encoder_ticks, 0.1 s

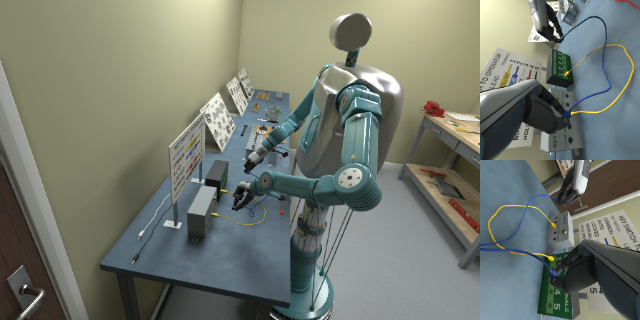R joints 22 21 -69 112 -7 -66 14, 358 -1 136, 38 -18 -90, 56 83 7, 0, tips 16 37 124, 16 58 125, 7 45 62. L joints 11 67 -50 115 29 -23 -8, 377 274 134, 40 14 -90, -47 88 -7, 0, tips 14 -36 124, 16 -58 125, 7 -45 65. Torso joints 520. Base. Camera 321 1072 770, 6 -88 -48, -99 -12 8
2300,2285,1259,3323,1970,1300,2211,0,16,37,124,16,58,125,7,45,62,2176,2811,1476,3360,2382,1782,1953,0,14,-36,124,16,-58,125,7,-45,65,520,0,0,2048

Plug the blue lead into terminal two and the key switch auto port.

2348,2295,1238,3284,2056,1382,2143,0,17,48,120,18,48,121,7,45,62,2301,2788,1351,3327,2512,1807,1800,0,15,-43,122,17,-52,124,7,-45,65,520,0,0,2048
